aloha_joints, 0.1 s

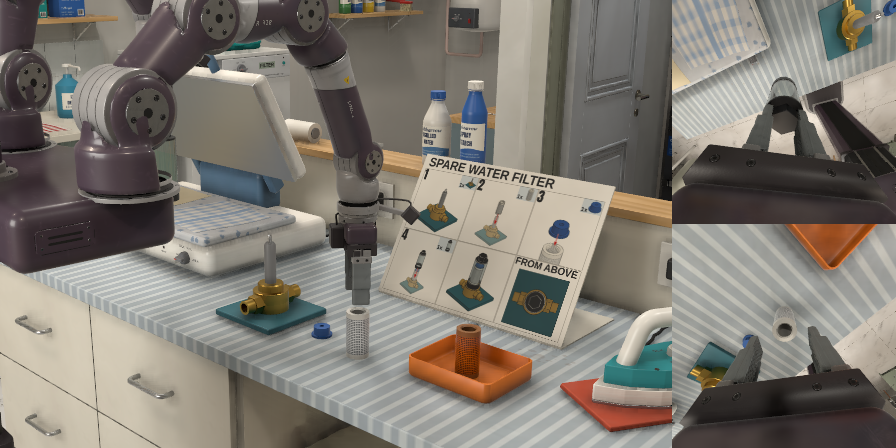R joints -2 46 31 79 0 24 -145, 479 -171 118, 0 0 -100, -54 -84 0, 65. L joints 19 8 26 103 0 42 133, 394 304 335, 0 0 -100, -46 -89 0, 32. Torso joints 923. Base. Camera -488 -1241 641, 63 73 -27, 76 -65 0
[0.337, 0.146, 0.452, 1.799, 0.008, 0.741, 2.321, 0.34, -0.042, 0.810, 0.539, 1.381, -0.001, 0.411, -2.522, 0.69, 0.923, 0.000, 0.000, 0.000]

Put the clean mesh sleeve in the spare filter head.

[0.337, 0.146, 0.452, 1.799, 0.008, 0.741, 2.321, 0.00, -0.038, 0.821, 0.544, 1.376, 0.015, 0.396, -2.541, 0.65, 0.923, 0.000, 0.000, 0.000]
